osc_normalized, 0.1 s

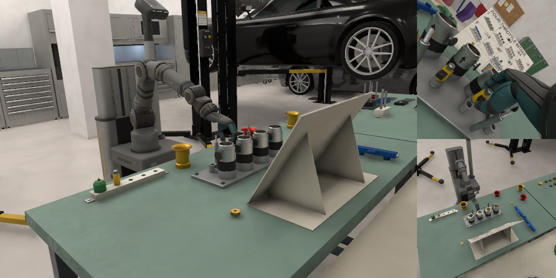R 640 -42 93, 26 -1 -97, 97 0 26, 25, tips 13 20 104, 18 57 105, 3 58 105. Base. Camera 1360 -859 419, -68 68 -28, 71 70 -4

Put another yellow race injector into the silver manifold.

[-0.001, -0.001, -0.005, 0.001, 0.007, 0.007, 0.76, 0.000, 0.000, 0.000, 0.000, 0.000, 0.000, 0.000, 0.000, 0.000, 0.000, 0.000, 0.000]
